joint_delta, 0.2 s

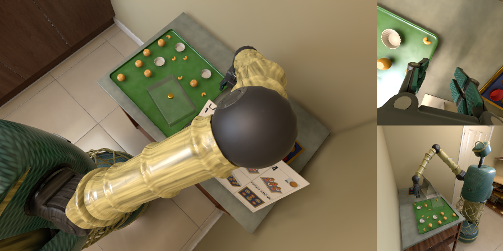R joints 146 33 -1 104 140 44 22, 697 -473 92, 1 -1 -100, -22 -98 1, 60. Torso joints 599. Base. Camera 225 -447 930, 27 8 -96, 42 -91 4

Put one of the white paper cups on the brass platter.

R474473541494513497495500 B500500500
